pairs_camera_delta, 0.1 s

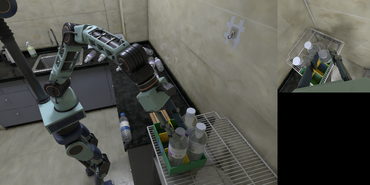R 132 127 541, 54 80 26, -55 57 -61, 45. Base. Camera 941, -6 -76 -65

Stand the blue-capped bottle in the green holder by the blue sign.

position x=+0 y=+1 z=+1 rotation rx=+0.1 ry=-0.1 rz=+0.0 grip=-1 | base forward=+0 left=+0 turn_left=+0.0
